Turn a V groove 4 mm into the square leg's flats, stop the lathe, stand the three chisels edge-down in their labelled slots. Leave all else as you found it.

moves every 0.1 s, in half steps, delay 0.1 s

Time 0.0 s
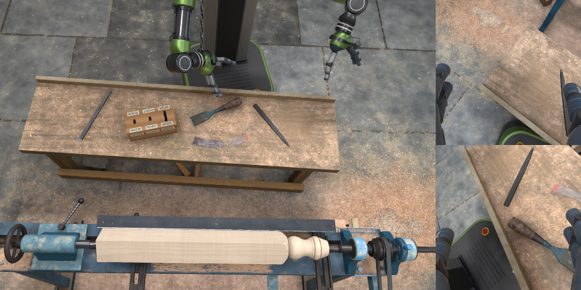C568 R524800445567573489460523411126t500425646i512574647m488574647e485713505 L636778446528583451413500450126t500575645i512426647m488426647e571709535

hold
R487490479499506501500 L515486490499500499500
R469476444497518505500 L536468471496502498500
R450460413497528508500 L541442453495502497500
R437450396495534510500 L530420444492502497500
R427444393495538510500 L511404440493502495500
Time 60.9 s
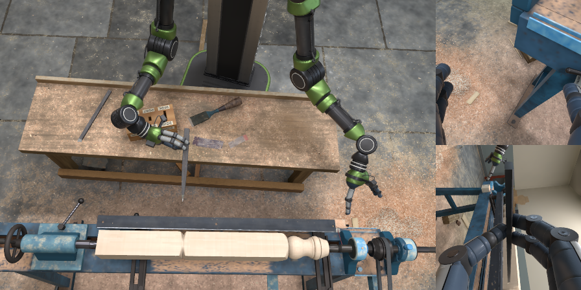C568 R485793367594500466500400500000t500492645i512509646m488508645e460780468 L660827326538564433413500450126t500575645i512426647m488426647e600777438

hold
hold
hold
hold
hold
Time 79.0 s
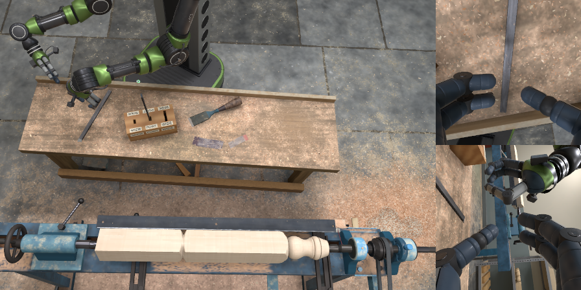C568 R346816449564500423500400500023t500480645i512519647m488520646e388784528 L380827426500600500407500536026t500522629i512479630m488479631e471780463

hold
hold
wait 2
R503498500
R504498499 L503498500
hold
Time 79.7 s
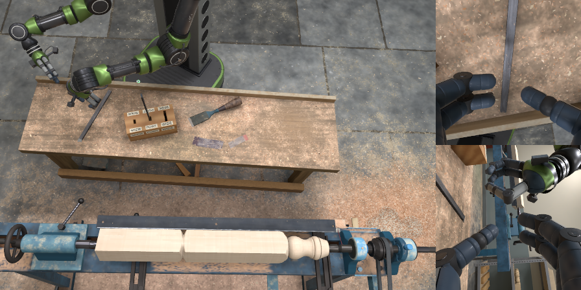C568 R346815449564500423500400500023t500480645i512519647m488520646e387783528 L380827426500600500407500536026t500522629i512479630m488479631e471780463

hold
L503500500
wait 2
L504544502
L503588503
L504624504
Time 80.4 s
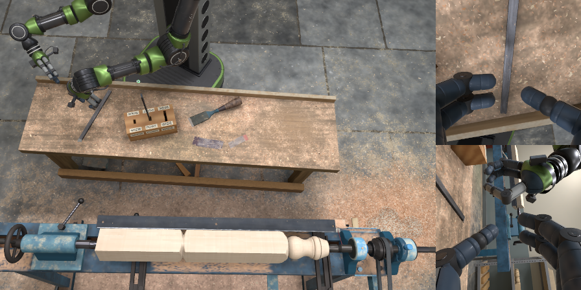C568 R346815448564500423500400500023t500480645i512519647m488520646e388784528 L380835426500600500407500537026t500522629i512479630m488479631e471780463

L504630504
L505608503
L505582503
L504552502
L501534501
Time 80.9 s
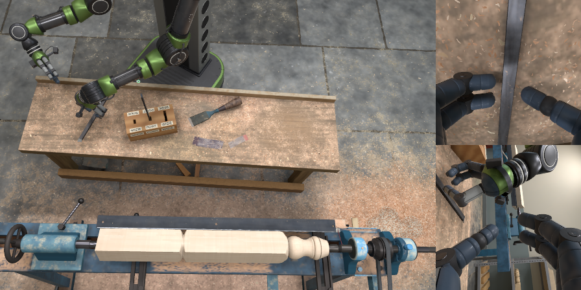C568 R346815448564500423500400500023t500480645i512519647m488520646e388784528 L381853427501600500407501536026t500522629i512479630m488479631e470780463

L501524501
L501518501
L500512500
hold
Lt500501501
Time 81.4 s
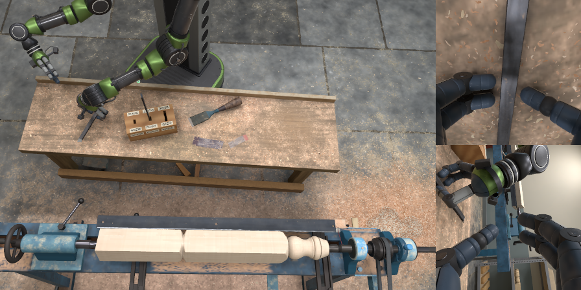C568 R346815448564500423500400500023t500480645i512519647m488520646e388783528 L380855427500600500407500537024t500521628i512479630m488479631e470779463

hold
Lt500502502
hold
Lt500503502
L504498499t500503503
L504492499
L503492500t500504503
hold
L501496501
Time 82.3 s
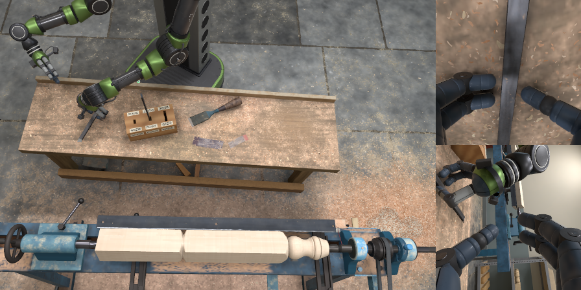C568 R346815448564500423500400500023t500480645i512519647m488520646e388784528 L381855427500600500407500536027t500523631i512479630m488479631e470780463

Lt500501500
Lt500500499
Lt500498498
Lt500494499i500504500m500504500
Lt500494499i500505500m500505500
Lt500495500i500505500m500505500
Lt500495500i500505500m500505500
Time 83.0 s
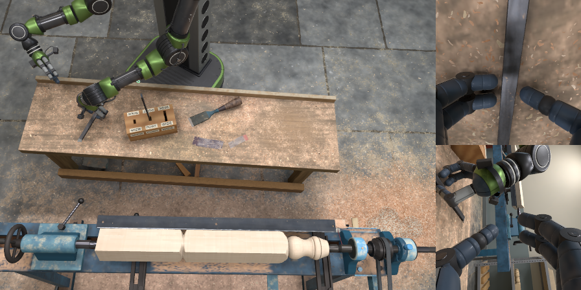C568 R346815448564500423500400500023t500480645i512519647m488520646e388784528 L381854427500600500407500536019t500519630i512483630m488483631e470780463

Lt500495500i500505500m500505500
Lt500495500i500505500m500505500
Lt500495500i500505500m500505500
Lt500498499i500501499m500502499
Lt500494496i500505497m500505497
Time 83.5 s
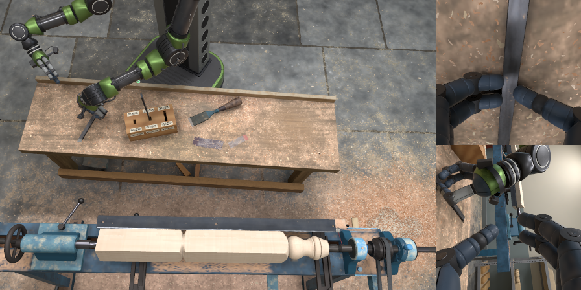C568 R346815448564500423500400500023t500480645i512519647m488520646e388784528 L381854427500600500407500536008t500513630i512487631m488487632e470780463

Lt500498497i500503497m500503497
Li500502499
Lt500498499m500503498
Lt500496499i500503499
Li500504498m500504498
Lt500495498
L503496500t500495497i500505497m500505497
L503492500t500494497i500506497m500506497
L500486500
L500478500
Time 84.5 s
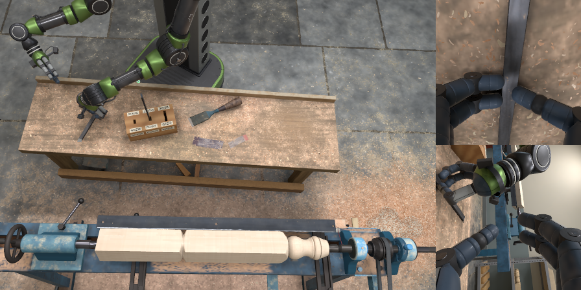C568 R346815448564500423500400500023t500480645i512519647m488520646e388784528 L381854427500600500407500536007t500512629i512488631m488488631e470780463

L500470500t500492495i500507496m500507496
L501464501
L501468501t500491494
hold
Lt500490493i500508496m500508496
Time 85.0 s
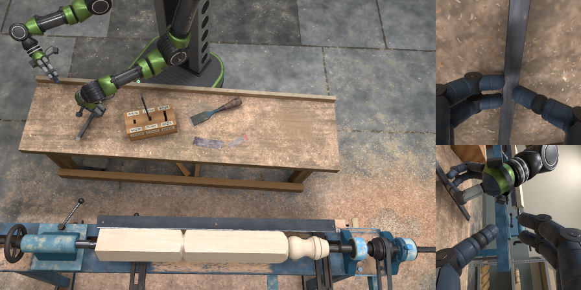C568 R346815448564500423500400500023t500480645i512519647m488520646e388784528 L381849427500600500407500536007t500512629i512488631m488488631e471780464

hold
Lt500489492i500509495m500509495
hold
L501492499
L501466499
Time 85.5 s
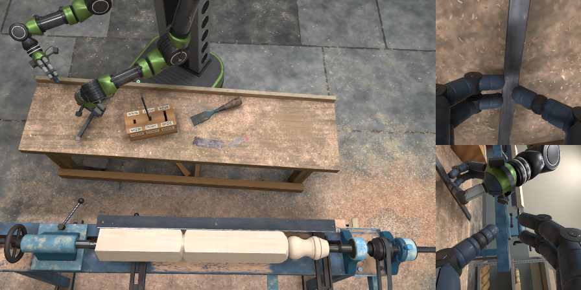C568 R346815448564500423500400500023t500480645i512519647m488520646e388784528 L381848427500600500407500536007t500512629i512488631m488488631e471780464

L501438499
L497416497
L492408494500502500500
L473412481500506500500
R506500495 L454420469500510500500
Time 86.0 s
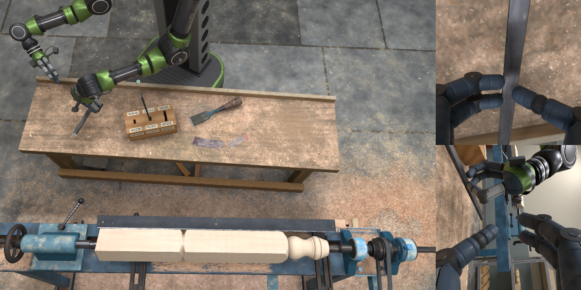C568 R346815448564500423500400500023t500480645i512519647m488520646e388784528 L379834425500600499407500538007t500512629i512488631m488488631e471780463

R526510469 L435430456500516500500
R550520442 L421436447500518500500
R567526422 L414438442500520500500
R573524417 L417442442500518500500
R567518422 L439456458500514500500
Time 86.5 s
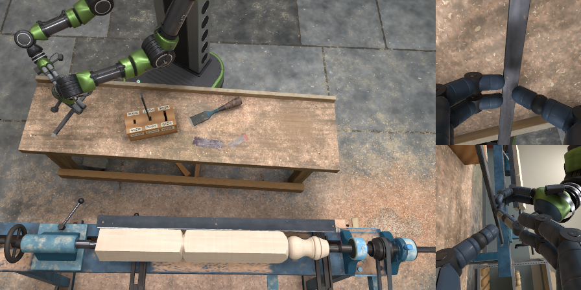C568 R356819437565500424500400500023t500480645i512519647m488520646e390784527 L363822415501600500412501548007t500512629i512488631m488488631e454771453

R559510431500502500500 L465472475
R553504440
R549500446
R535498461
hold
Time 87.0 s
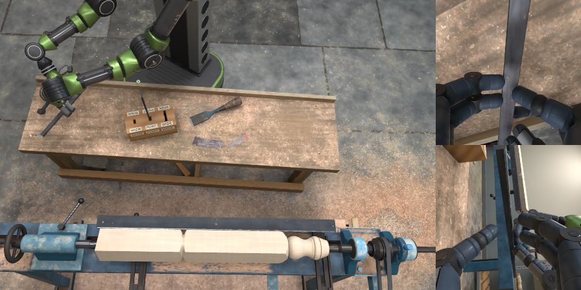C568 R364820426564500423500400500023t500480645i512519647m488520646e392784525 L360820413501600500414501551007t500512629i512488631m488488631e449766449

hold
R504498499
hold
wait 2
Rt500503500i500495499m500496500
Rt500504500i500494499
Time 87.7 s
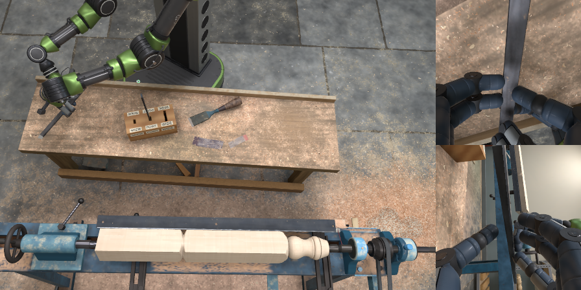C568 R365820425564500423500400500021t500480645i512518647m488519646e392784525 L360820413500600500414501550007t500512629i512488631m488488631e449766449

Rt500504500m500496500
Rt500504500i500495500m500496500
Rt500504500i500496500m500496500
Rt500504500i500496500m500496500
Rt500504500i500495500m500495500
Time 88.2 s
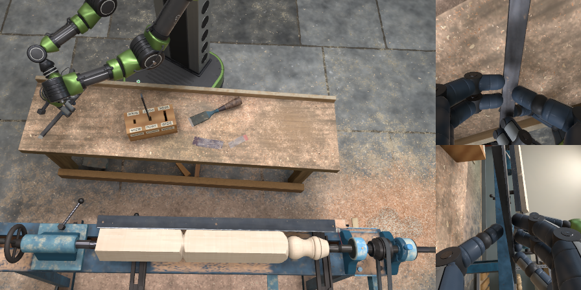C568 R365820425564500423500400500007t500487645i512511647m488512646e392784525 L360820413500600500414501550007t500512629i512488631m488488631e449766449

Rt500504500i500501500m500495500
Rt500504500i500501500m500495500
Rt500504498i500495498m500497498
Rt500514492i500486494m500488494
Rt500523486i500479490m500480489
Rt500525484i500478489m500478488
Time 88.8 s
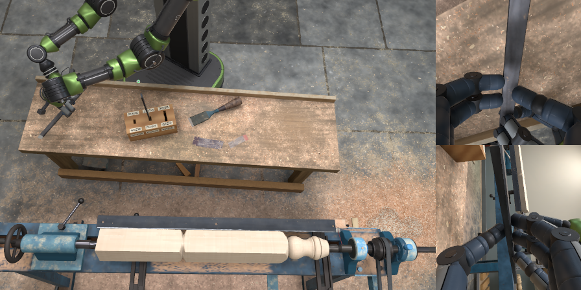C568 R365820425564500423500400500002t500491644i512510646m488510646e392784525 L360820413500600500414501550007t500512629i512488631m488488631e449766449

Rt500524486
Rm500479489
hold
hold
L503498500t500494497i500505497m500505498
Lt500499500i500501500m500501500
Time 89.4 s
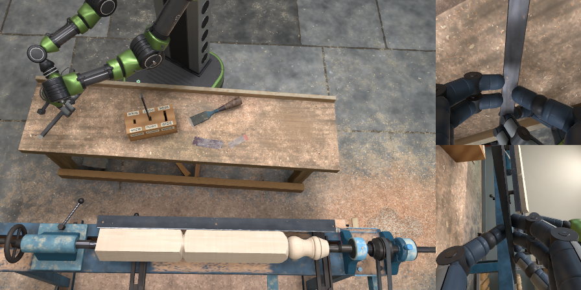C568 R366820425564500423500400500001t500492644i512509646m488509646e392784525 L360820413500600500414500550007t500512628i512488631m488488631e449766449

Lt500502500i500498500m500498500
Lt500503500i500496500m500497500
Rt500523487i500476488 Lt500512501i500488500m500488500
Lt500519501i500482500m500482500
Lt500525512i500476510m500476510
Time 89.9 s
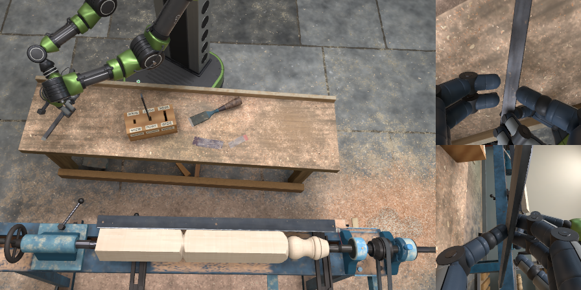C568 R365821425564500423500400500000t500492643i512511647m488508646e392784525 L360820413500600500414501550036t500527630i512474632m488474632e449766449

L501498501t500527516i500474515m500474515
Lt500526512i500473512m500473512
Lt500525506i500479506m500479506
Lt500526501i500475501m500475501
Rt500522488i500475487 Lt500518500i500482500m500482500
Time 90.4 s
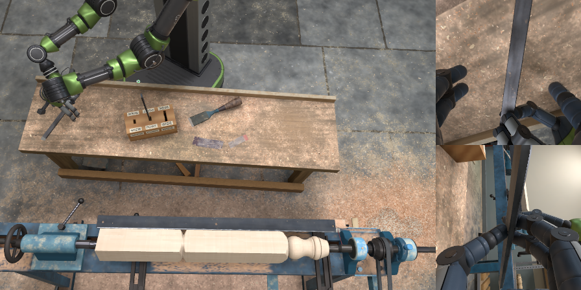C568 R365820425564500423500400500000t500492643i512511647m488508646e392784525 L360820413500600500414501550111t500566646i512437647m488437647e449766449

Li500489500m500489500
Lm500497500
Lm500499500
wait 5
L503492500
Ri500474486 L503482500
L503462500
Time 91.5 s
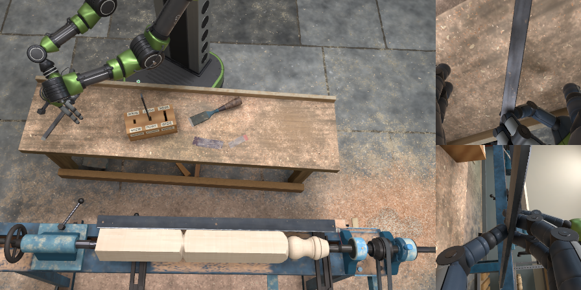C568 R365820425564500423500400500000t500492643i512511647m488508646e392784525 L360819413500600500414501551126t500575645i512426647m488426647e449766449

L501440501
R511490498503502495500 L501416501
R532476493512508484500 L501394501
R553462491520514471500 L522394491497498503500
R566454487528518465500 L557412474487496506500
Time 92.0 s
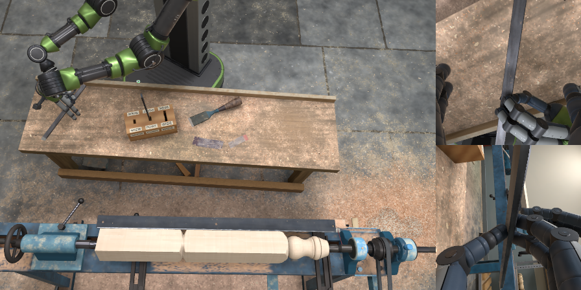C568 R367819425562500422495400496000t500492643i512511647m488508646e394784527 L360807413500600499414500550126t500575645i512426647m488426647e448766449

R572448487528518462500 L592434456478492509500
R573448486529518461500 L612452446472490511500
R573448486528518459500 L621456441471490512500
R572448487528520459500t500521489 L624460441471490512500
R572448487528520459500 L624460441470490511500
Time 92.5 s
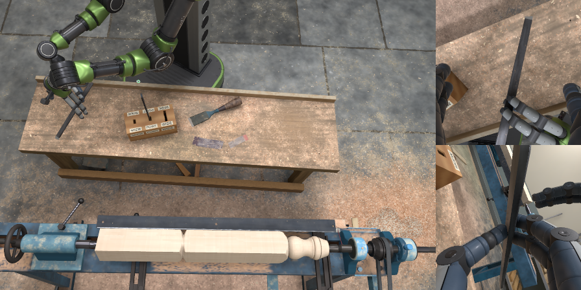C568 R381810422552501414469407480000t500492643i512511647m488508646e401785533 L377794404494599485411501546126t500575645i512426647m488426647e462774452

R572448487529518461500 L624460441470490511500
R572448487529518461500 L624460441470490511500
R570448486529518461500 L624460441470490511500
R570448486528518459500 L623460442470488511500
R570448486528518459500i500474485 L623460442470488511500
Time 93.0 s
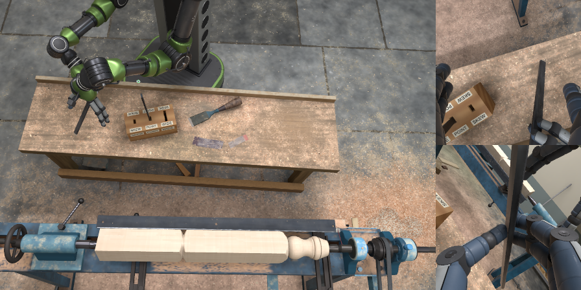C568 R395799418540508409440427468000t500492643i512510647m488508646e404785539 L403786391487592463408502539126t500575645i512426647m488426647e477780457

R572448487528518459500 L623460442470488511500
R572448487528520459500 L624460441468490512500
R572446487528520459500 L624462441468490512500
R570446486529520461500 L624462441468490512500
R570446486529518461500 L621462441470488511500
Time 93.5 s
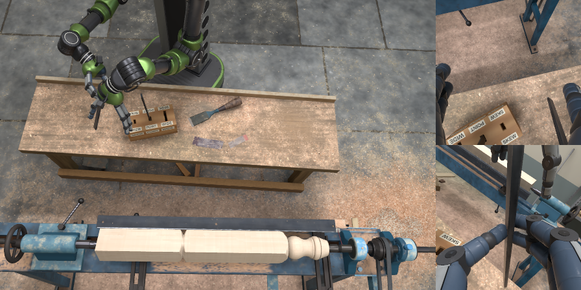C568 R407791416532515406421450465000t500492643i512510646m488508646e405784543 L424779380483583446406502533126t500575645i512426647m488426647e489783464

R570446486528518459500 L621460441470488511500
R569448487528518459500 L602466452474490510500
R570448489528518459500 L569476469
R570446489528518459500
R570446486528518459500
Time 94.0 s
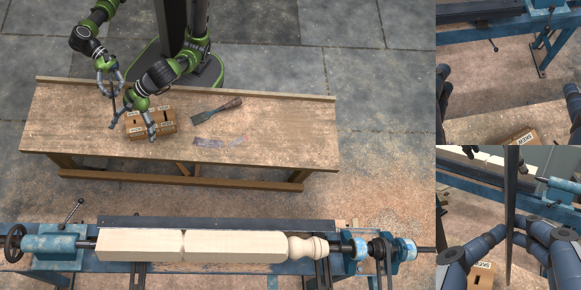C568 R422780413525528407406482470000t500492644i512510646m488509646e403785542 L444773370481571432404500527126t500575645i512426647m488426647e494784469

R559454488525516465500
R539468492 L501500501
hold
hold
R503496503
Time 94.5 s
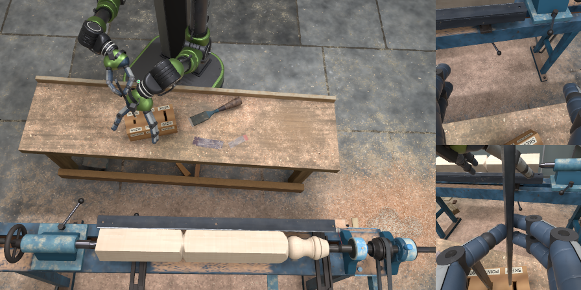C568 R429775411523534409403500476000t500492644i512509646m488509646e402785539 L444773370481571432404500527126t500575645i512426647m488426647e494784469

hold
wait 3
R498500504 L500498503
hold
hold
hold
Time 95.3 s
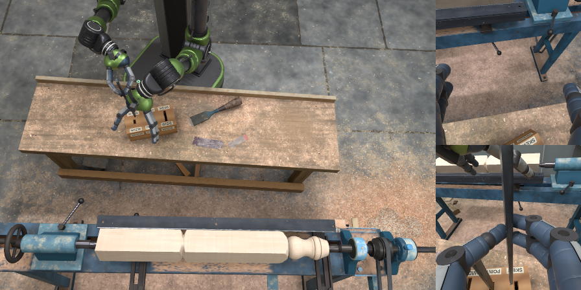C568 R429775411523534409403500476000t500492644i512509646m488509646e402785539 L444773370482571432404500527126t500575645i512426647m488426647e494784469

R500514503498508504500
R500528503498514507500t500520490m500479489
R501540501497518508500
R501540501497518508500 L500498503
R501534501497514505500
R500528503
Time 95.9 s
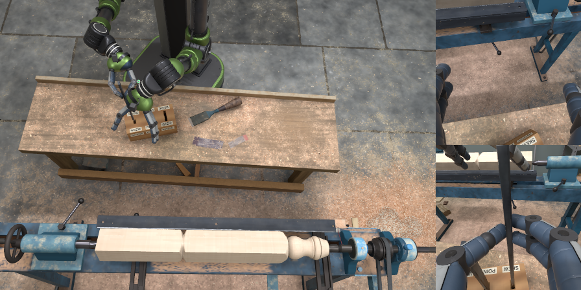C568 R429781411513533407401496484001t500491644i512509646m488509646e401784544 L444773370482571432404500527126t500575645i512426647m488426647e494784469

R500522503
R500518503
R500518503
R501518501
R501518501
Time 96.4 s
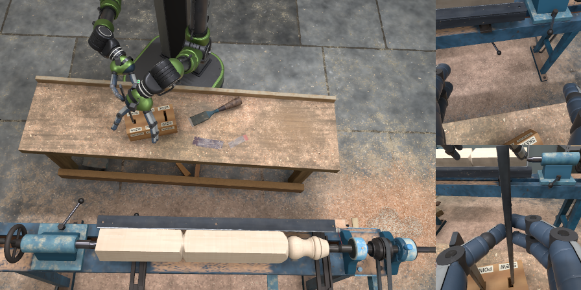C568 R429785411511533406401495487001t500491644i512509646m488509646e401784545 L444773370482571432404500527126t500575645i512426647m488426647e494784469

R501516501
R500510503
hold
hold
hold
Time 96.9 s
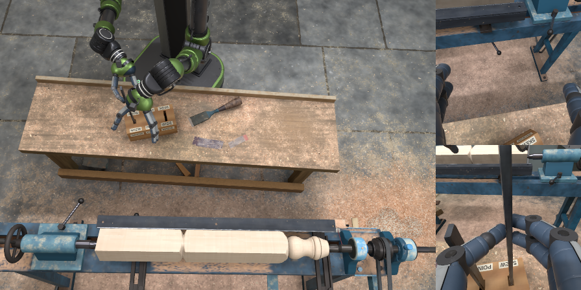C568 R429788411511533406401495487001t500491644i512509646m488509646e401784546 L444773370482571432404500527126t500575645i512426647m488426647e494784469

hold
R501512501
R501528501
R501540501
R500544503
R500546503
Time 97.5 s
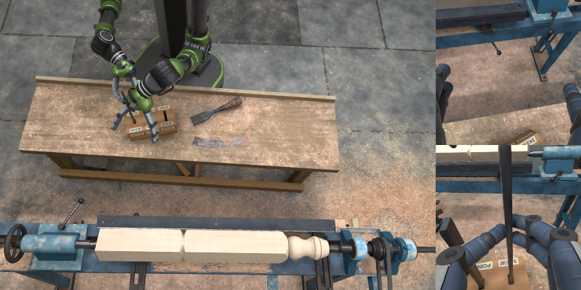C568 R429793411511533406401495487001t500491644i512509646m488509646e401784547 L444773370482571432404500527126t500575645i512426647m488426647e494784469

R500544503
R500540503
R500534503
R499524501
R499520501
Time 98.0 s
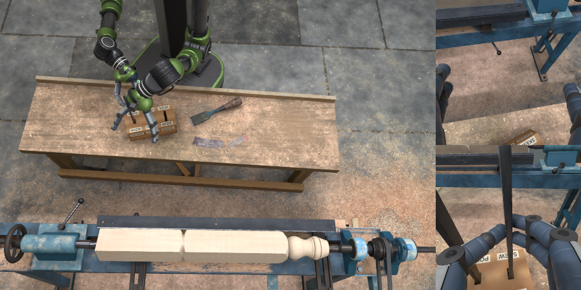C568 R429801411511533406401495487001t500491644i512509646m488509646e401784547 L444773370482571432404500527126t500575645i512426647m488426647e494784469

R500514500
R501512501
R501508501
hold
hold
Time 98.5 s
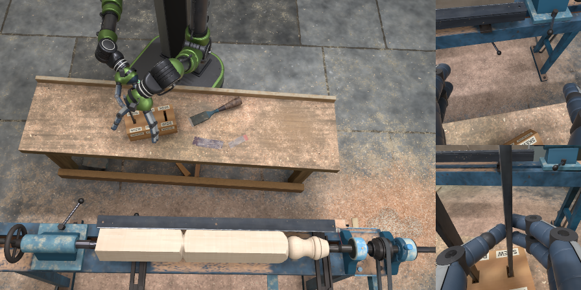C568 R429803411511533406401495487001t500491644i512509646m488509646e401784547 L444773370482571432404500527126t500575645i512426647m488426647e494784469

hold
R500502503t500511495i500487494m500489495
R500500503t500499500i500499500m500499500
Rt500499500i500501500m500501500
Rt500498500i500503500m500503500
Rt500497500i500503500m500504500
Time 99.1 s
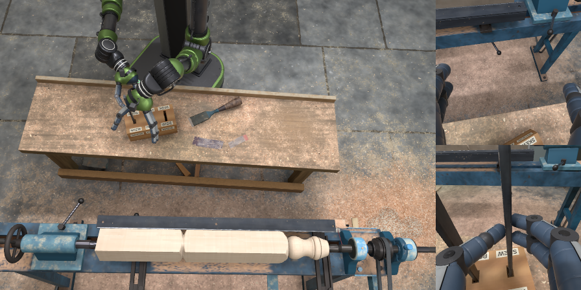C568 R429803411511533406401495487005t500488644i512511646m488511646e401784547 L444773370482571432404500527126t500575645i512426647m488426647e494784469

Rt500492500i500508500m500509500
Rt500492501
R500498503i500506500
R497498518
R496498535
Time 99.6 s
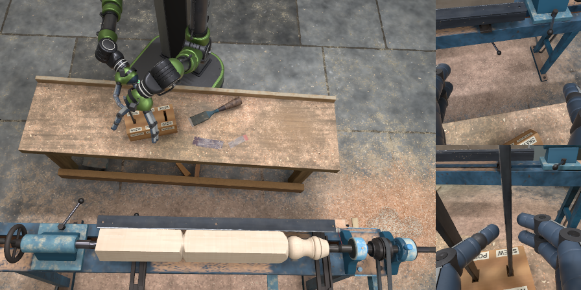C568 R429803412511533406401495487022t500480645i512519646m488519646e401784548 L444773370482571432404500527126t500575645i512426647m488426647e494784469

R495498552t500499500
R495496561
R493486568
R492476576
R490462586
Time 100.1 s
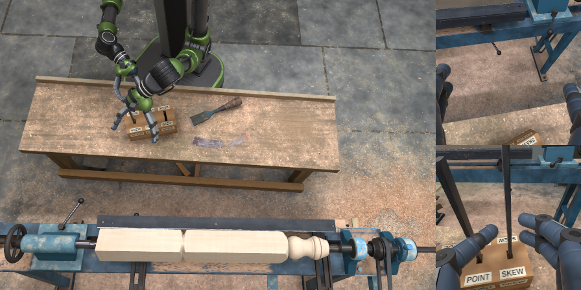C568 R427801423511533406401495487023t500479645i512520647m488520646e401782559 L444773370482571432404500527126t500575645i512426647m488426647e494784469

R490454591
R493460570
hold
hold
R500496506
